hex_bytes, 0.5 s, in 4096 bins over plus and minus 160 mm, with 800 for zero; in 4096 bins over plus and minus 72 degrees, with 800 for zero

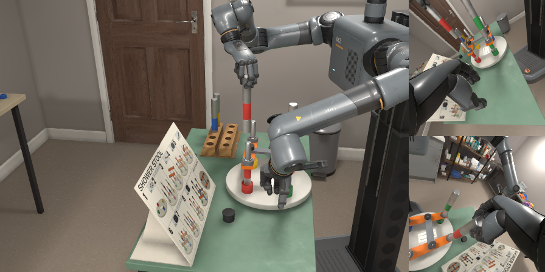R 123 479 1296, 2 100 0, 49 -1 -87, 19, tips 16 29 123, 25 66 125, 6 63 124, -14 42 57. L 182 684 950, 0 100 0, 16 0 -99, 49, tips 17 -14 124, 26 -79 125, 6 -80 124, -13 -41 67. Base. Camera 916, -1 46 89, 100 3 0

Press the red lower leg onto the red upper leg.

7D18B9844800800800F378008008008008008008008008008008008008008008008008008007E1800800800800800800800800800800800800800800800
